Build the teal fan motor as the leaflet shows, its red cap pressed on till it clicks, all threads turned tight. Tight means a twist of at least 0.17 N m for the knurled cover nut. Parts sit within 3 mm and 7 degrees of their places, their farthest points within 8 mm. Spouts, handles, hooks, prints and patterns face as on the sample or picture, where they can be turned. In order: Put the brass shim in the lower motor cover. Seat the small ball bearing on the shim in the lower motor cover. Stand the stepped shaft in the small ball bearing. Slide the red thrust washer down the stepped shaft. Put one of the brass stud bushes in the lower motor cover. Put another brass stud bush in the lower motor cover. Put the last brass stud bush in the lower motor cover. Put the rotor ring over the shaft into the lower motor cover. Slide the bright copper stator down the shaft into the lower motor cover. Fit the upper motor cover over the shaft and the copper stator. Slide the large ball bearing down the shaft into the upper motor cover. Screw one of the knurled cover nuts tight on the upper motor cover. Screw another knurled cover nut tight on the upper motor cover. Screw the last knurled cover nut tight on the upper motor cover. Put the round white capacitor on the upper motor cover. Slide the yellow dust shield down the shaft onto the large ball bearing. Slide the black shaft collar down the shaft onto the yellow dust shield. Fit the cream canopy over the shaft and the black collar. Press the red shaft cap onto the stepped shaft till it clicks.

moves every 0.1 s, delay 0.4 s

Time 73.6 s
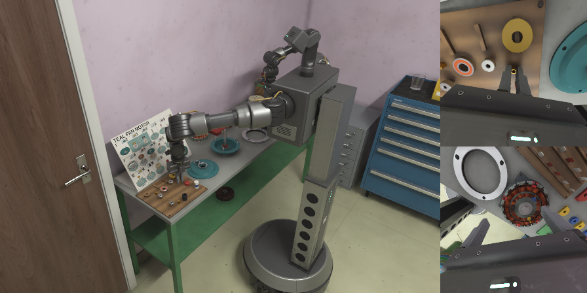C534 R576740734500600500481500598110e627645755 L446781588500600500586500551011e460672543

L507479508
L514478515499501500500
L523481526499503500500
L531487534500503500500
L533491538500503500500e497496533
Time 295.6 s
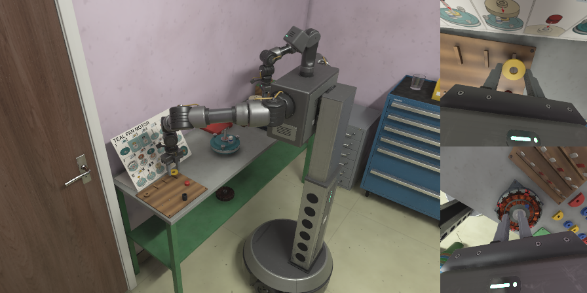C534 R570740739500600500481500598019e624647755 L438772602500600500570500572047e459666555

L536487536499505499500
L537487536500505500500
L537487536500505500500
L537487536500505500500
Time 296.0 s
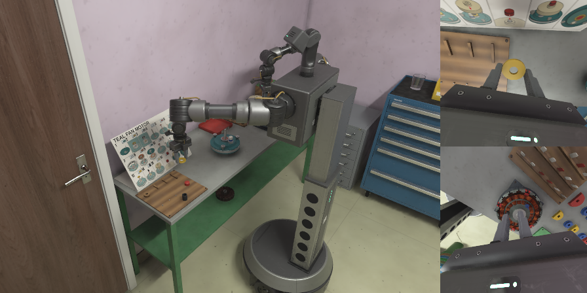C534 R570740739500600500481500598019e624648755 L451762615499600501575500566047e459661564

L536487536500506499500
L536486537500506499500e512491538
L537486537500505500500e514490539
L537487536500505500500e517492540
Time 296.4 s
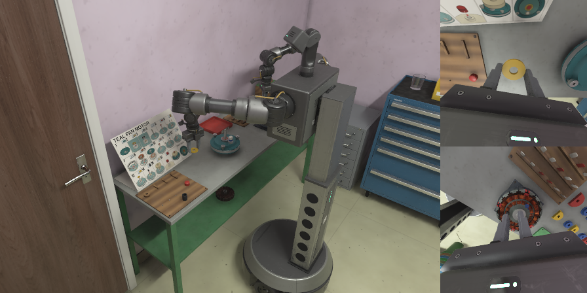C534 R570740739500600500481500598019e624648755 L465757628500600500579500561047e461659575

L537487536500505500500e519492539
L536487536500505500500
L535487536500505500500
L535488534500505500500
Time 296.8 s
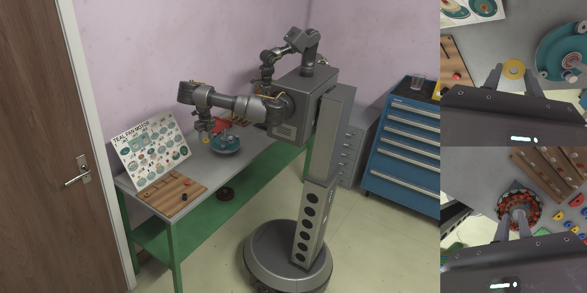C534 R570740739500600500481500598019e624648755 L481752644500600500584500555047e466656591

L530494529501504500500
L523501523501504500500
L514509513
L506513505
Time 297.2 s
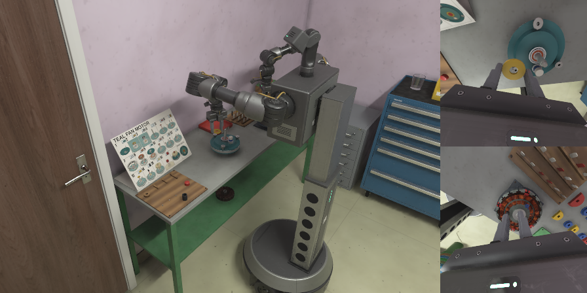C534 R570740739500600500481500598019e624648755 L498745662500600500588500547047e478652612

L501510501
hold
hold
hold
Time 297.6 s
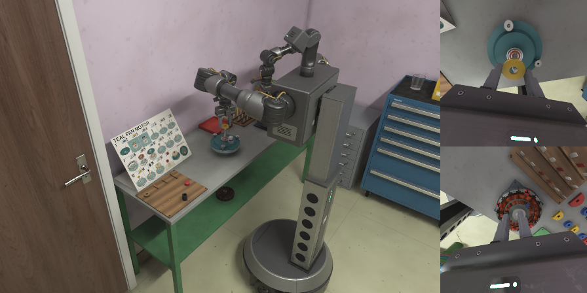C534 R571740739500600500481500598019e624648755 L507747670500600500590500543047e483655619

L500503500
L499508500
L499511500
L500512500
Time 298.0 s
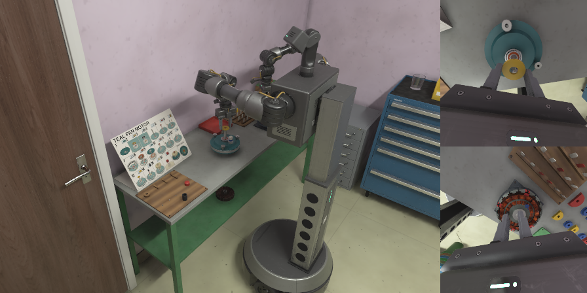C534 R570740739500600500481500598019e624648755 L507748670500600501590500544047e483655619

L500515500
L500519500
L500523500
L500524500
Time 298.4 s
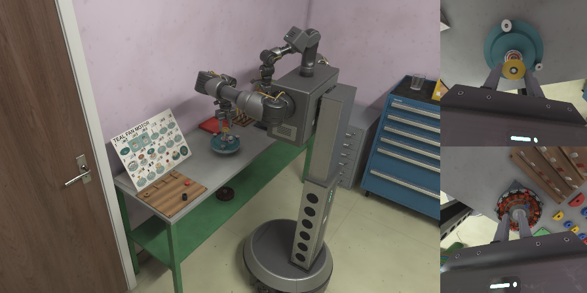C534 R570740739500600500481500598019e624648755 L507751670500600500590500543047e483657620

L500520500
L500514500
L501507500
hold
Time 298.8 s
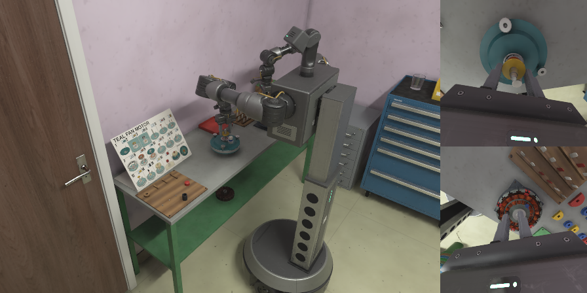C534 R570740739500600500481500598019e624648755 L507759670500600500590500544047e484663621

hold
L500500499500500500511
hold
hold
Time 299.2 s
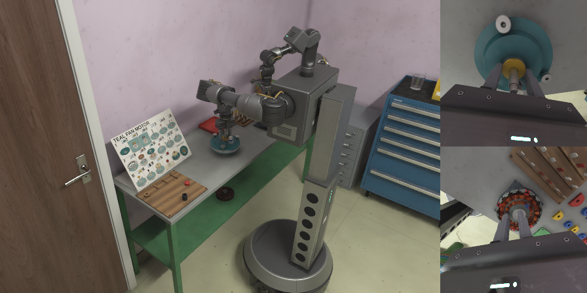C534 R570740739500600500481500598019e624648755 L507766670500600501590500544047e484668621

hold
hold
hold
hold
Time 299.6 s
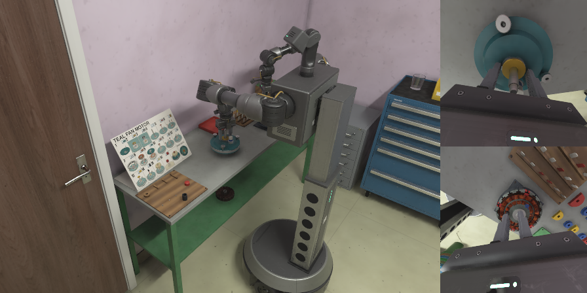C534 R570740739500600500481500598019e624648755 L507766670500600501590500544058e484668621

hold
L500492500
L500483500
L499470500e497475498
L499462497
L495462489
L491471478499499499484
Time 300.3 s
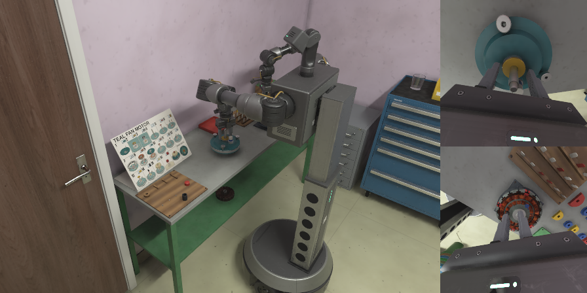C534 R570740739500600500481500598019e624648755 L507762670500600501590500544058e484666621

L484484467
L480498457
L479506452500499500500
L479508452
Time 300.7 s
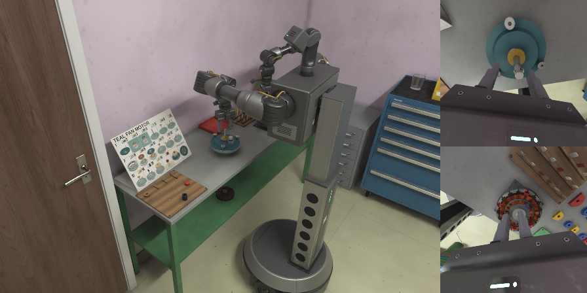C534 R571740739500600499481500598019e624647755 L505749667500600501590500544058e482656618

L479508452499499500500
L479507453499499500500e482500457
L479507452500499500500
L479508452500499500500
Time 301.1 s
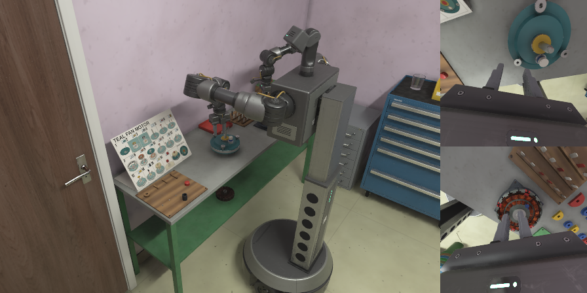C534 R570740739500600500481500598019e624648755 L497748649500600501589500545042e471654603

L479508452
L478508452500499500500
L478508453500498500500
L479508453
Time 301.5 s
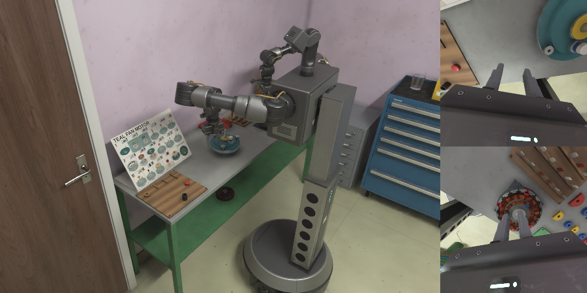C534 R570740739500600499481500598019e624648755 L488751628500600500589500546042e463655583

L479507452499499500500e501502449
L479508452e504500450
L479508452500499500500
L479507453
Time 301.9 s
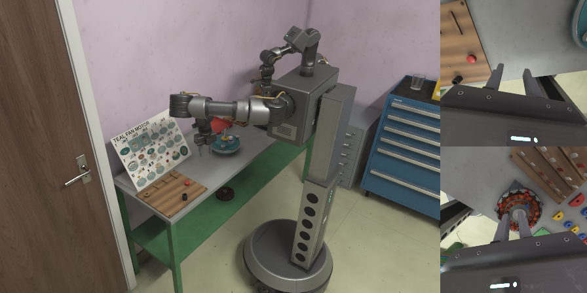C534 R570740739500600500481500598019e624648755 L479755608500600501588499548042e459657561

L479507452500499500500
L479508453
L479508453499499500500
L479508454
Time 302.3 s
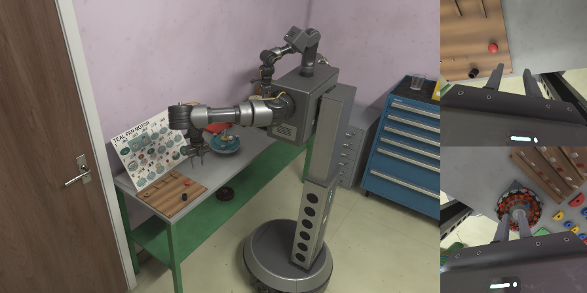C534 R570740739500600500481500598019e624648755 L470758587500600500587499549042e461659538

L482512460500499501500
L486516468500498501500
L491517480
L496515492
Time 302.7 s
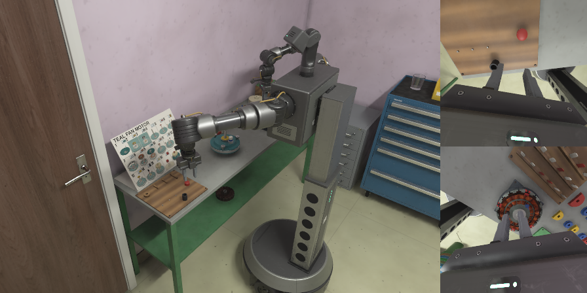C534 R570740739500600500481500598019e624648755 L461761567501600500587499550042e468661517

L499509499
hold
hold
hold
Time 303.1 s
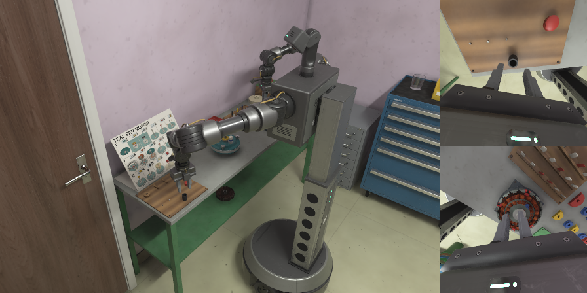C534 R570740739500600500481500598019e624648755 L456768555500600500586500552042e473664507

L500504500
L500509500
L500515500
L500517500
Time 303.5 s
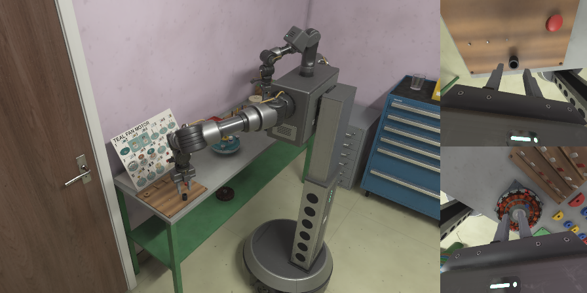C534 R570740739500600500481500598019e624648755 L456770555500600500586500552042e472665508

L501515500
L501510500
L500505500
hold
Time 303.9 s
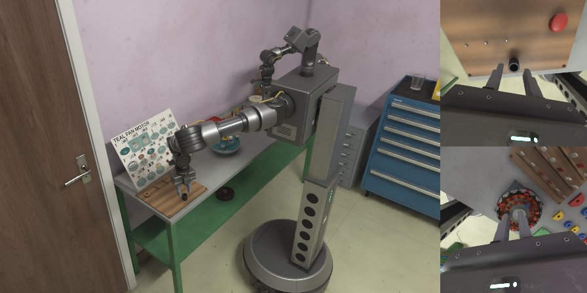C534 R570740739500600500481500598019e624648755 L456774555500600500586500552042e472667509

hold
L500500500500501500479
hold
hold
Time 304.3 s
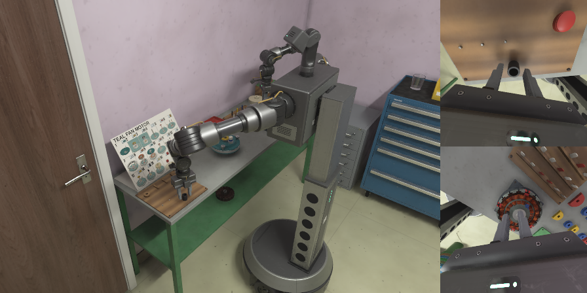C534 R570740739500600500481500598019e624648755 L456778555500600500586500552042e471669511

hold
hold
hold
hold
L500500500500500500496
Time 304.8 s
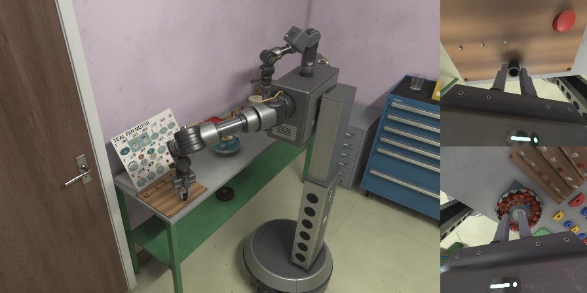C534 R570740739500600500481500598019e624648755 L456778555500600500586500551024e471669511

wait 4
L501492500
L501483501
L503471508
L508465517
L513469530
L518477541
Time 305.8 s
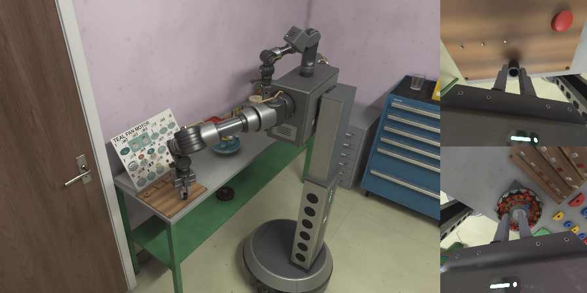C534 R570740739500600500481500598019e624648755 L456776555500600500586500551024e471669510

L521484547500501499500
L521488549500502499500
Re500501500 L522489548e483492549
L522488548500501500500
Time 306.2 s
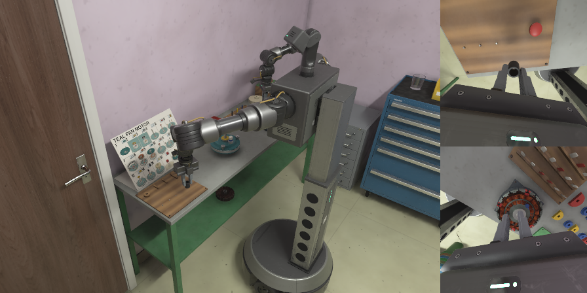C534 R571740739500600500481500598019e624648755 L460763565500600500586500551024e471664511

L522487548
L522488548500501500500
L522488549
L522488549500501500500e498490555
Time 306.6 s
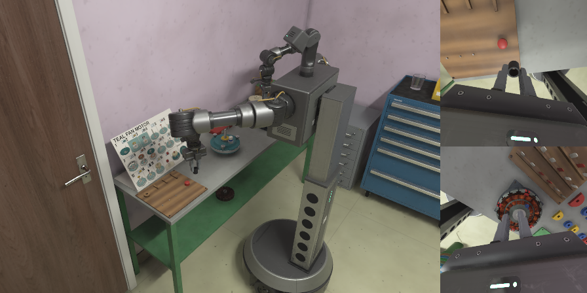C534 R570740739500600500481500598019e624648755 L469758585500600500587500549024e463661529

L521488548e502489554
L522488548501502500500e505491551
L522488548e509491551
L522488549e514482554
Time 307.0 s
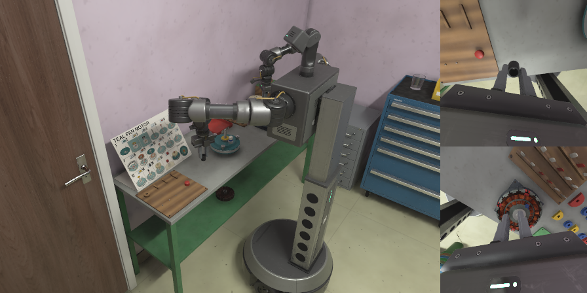C534 R570740739500600500481500598019e624648755 L478752606500600500588500548024e459659552

L522488548500501500500e517481552
L521488548e519488548
L521488548500501500500e520494545
L521488548e523493544
